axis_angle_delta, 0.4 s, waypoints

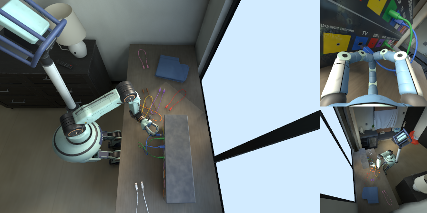R 457 -95 65, 50 -87 -1, -87 -50 -3, 1, tips 0 -8 130, 8 1 134, -8 1 134. Base. Camera 369 -411 1208, 13 43 -89, 98 -20 5

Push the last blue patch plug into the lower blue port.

position: 0.9 -0.3 -0.1; rotation: 0.89 -0.42 -0.19 1.1; gripper: 0.0; thumb: 0.0 0.6 -0.3; index: -1.7 -0.6 -1.3; middle: 1.7 -0.6 -1.3
base: 0.0 0.0 0.0
